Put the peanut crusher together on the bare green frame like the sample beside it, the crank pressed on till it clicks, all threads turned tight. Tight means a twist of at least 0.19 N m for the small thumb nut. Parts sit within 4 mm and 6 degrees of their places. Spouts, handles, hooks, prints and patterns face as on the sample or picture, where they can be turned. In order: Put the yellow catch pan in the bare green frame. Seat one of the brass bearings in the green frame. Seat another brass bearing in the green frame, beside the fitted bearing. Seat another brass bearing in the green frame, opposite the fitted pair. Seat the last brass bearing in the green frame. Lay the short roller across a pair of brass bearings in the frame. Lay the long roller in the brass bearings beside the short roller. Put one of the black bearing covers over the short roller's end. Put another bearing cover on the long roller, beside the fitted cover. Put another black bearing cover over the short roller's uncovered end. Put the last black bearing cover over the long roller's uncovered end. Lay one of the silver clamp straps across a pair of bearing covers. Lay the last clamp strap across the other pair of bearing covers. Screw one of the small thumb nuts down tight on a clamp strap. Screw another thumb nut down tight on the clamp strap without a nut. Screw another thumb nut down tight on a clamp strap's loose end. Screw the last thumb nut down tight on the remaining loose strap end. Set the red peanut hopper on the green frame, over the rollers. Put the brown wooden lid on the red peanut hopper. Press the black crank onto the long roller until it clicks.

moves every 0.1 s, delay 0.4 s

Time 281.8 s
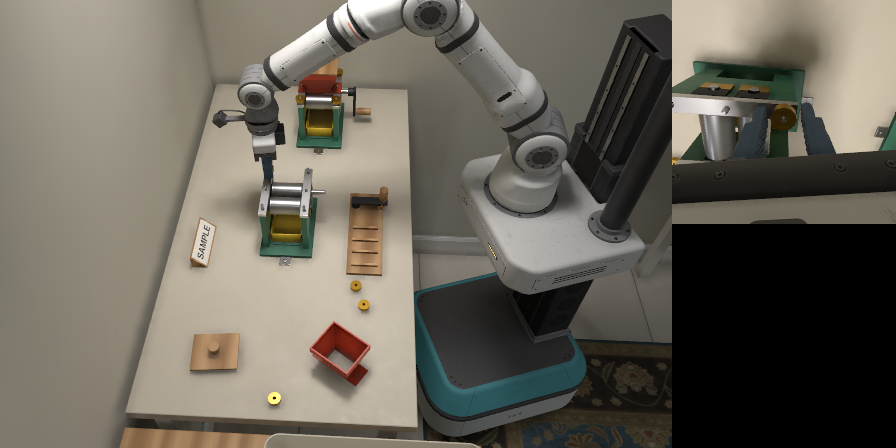C551 R460751495500600500467500595032e539645488

R499501498500441500500
R499501498500441500500
R499502498500441500500
R499502499500441500500
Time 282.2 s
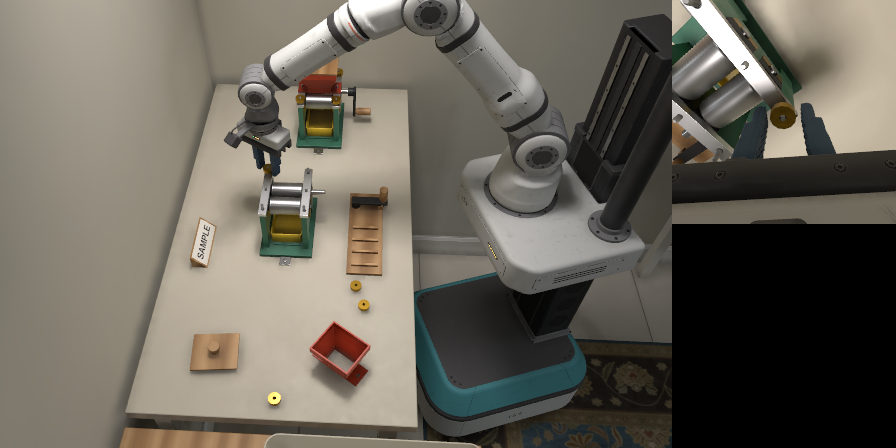C551 R460751496500600500407500536032e539645488

R499501499500445500468
R500501499500465499500
hold
R499502498500498500500
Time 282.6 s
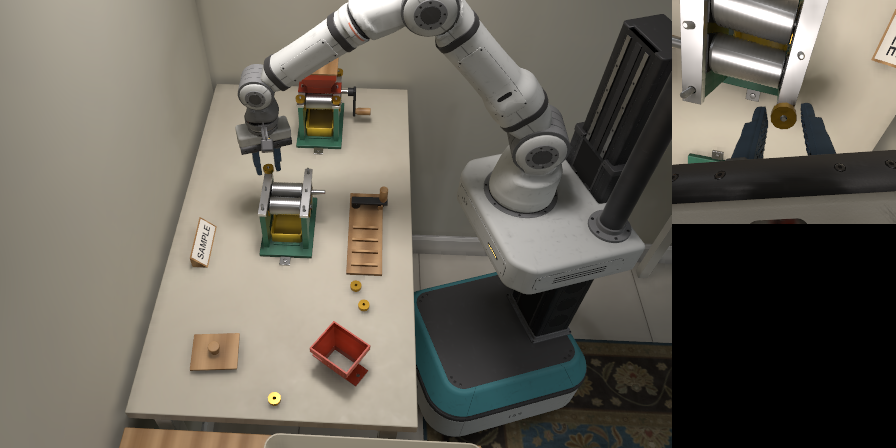C551 R460751495500600500413500451032e539645488

hold
hold
hold
hold
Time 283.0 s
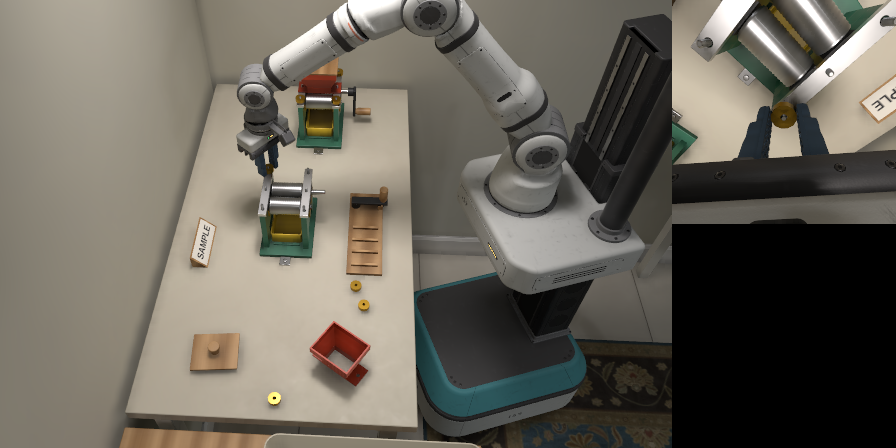C551 R460751495500600500432500427024e539645488

R499502499500523500500
R499502499500545500500
R499502499501554500500
R499502499501554500500
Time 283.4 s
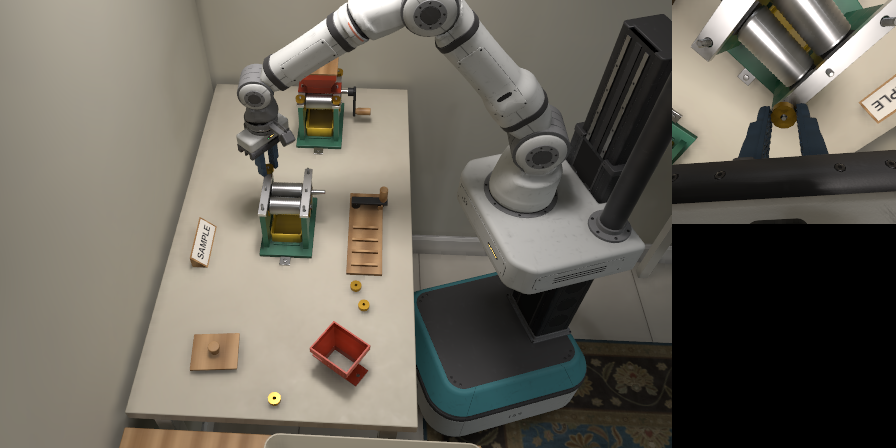C551 R460751495500600500432500427023e539645488

R499502498501554500500
R499502498501555500500
R499502498501555500500
R498502498501554500500
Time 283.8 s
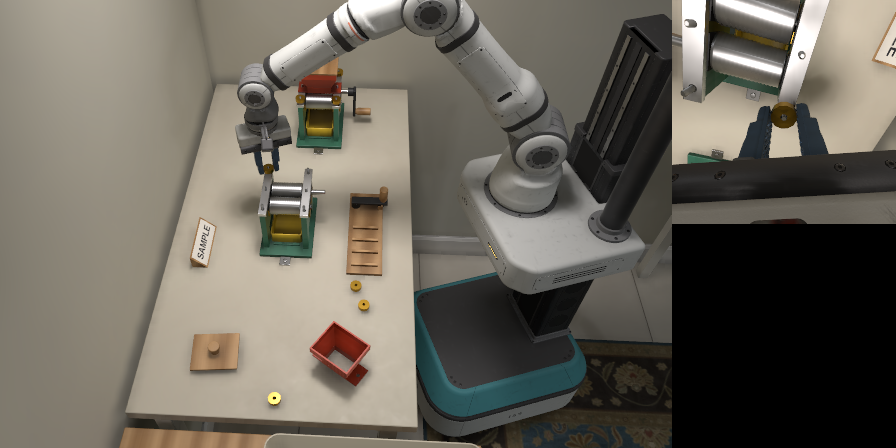C551 R460751495500600500400500490023e539645488

R498502499501554500500
R498502499501555500500
R498502499501555500500
R498502499501554500500
